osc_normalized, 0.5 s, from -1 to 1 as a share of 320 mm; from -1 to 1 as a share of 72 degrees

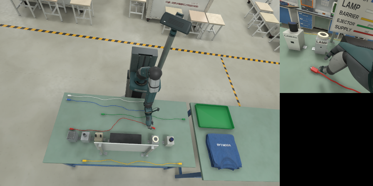R 469 129 889, 15 44 -89, 95 -32 0, 17, tips 15 25 125, 15 69 126, 6 44 75. Base. Camera 927 -166 2248, -51 11 -85, -2 99 14

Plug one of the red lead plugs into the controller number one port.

[-0.018, 0.067, -0.130, 0.119, -0.042, -0.058, 0.65, 0.000, 0.000, 0.000, 0.000, 0.000, 0.000, 0.000, 0.000, 0.000, 0.000, 0.000, 0.000]
